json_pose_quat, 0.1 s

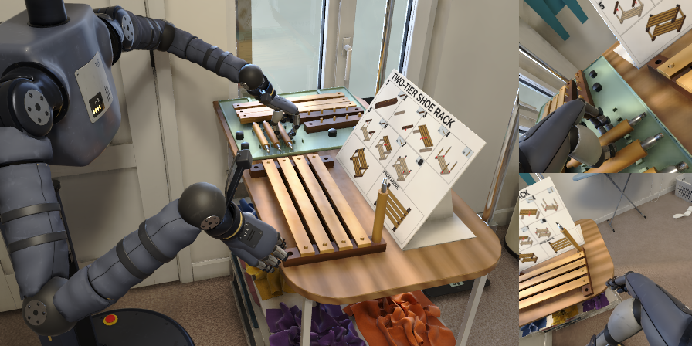R 481 -203 164, -19 73 -65, 89 -15 -43, 96, tips 15 -12 123, 21 106 124, 4 106 125, -13 107 122, -28 104 102. L 491 453 22, 0 0 -100, -93 -36 0, 19, tips 15 -27 124, 24 -60 125, 6 -60 125, -10 -40 66, -22 -39 59. Base. Camera 587 -968 806, -10 83 -55, 99 12 -1
{"right": {"position": [0.481, -0.203, 0.164], "rotation": [0.391, -0.745, -0.521, -0.144], "gripper": 0.096, "thumb": [0.015, -0.012, 0.123], "index": [0.021, 0.106, 0.124], "middle": [0.004, 0.106, 0.125], "ring": [-0.013, 0.107, 0.122], "little": [-0.028, 0.104, 0.102]}, "left": {"position": [0.491, 0.453, 0.022], "rotation": [0.001, 0.824, -0.566, 0.002], "gripper": 0.019, "thumb": [0.015, -0.027, 0.124], "index": [0.024, -0.060, 0.125], "middle": [0.006, -0.060, 0.125], "ring": [-0.010, -0.040, 0.066], "little": [-0.022, -0.039, 0.059]}, "base": [0.000, 0.000, 0.000]}

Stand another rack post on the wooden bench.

{"right": {"position": [0.481, -0.202, 0.164]}, "left": {"position": [0.490, 0.453, 0.021], "gripper": 0.002, "thumb": [0.017, -0.047, 0.118], "index": [0.022, -0.052, 0.122], "middle": [0.006, -0.051, 0.121], "ring": [-0.010, -0.040, 0.064], "little": [-0.021, -0.039, 0.056]}}
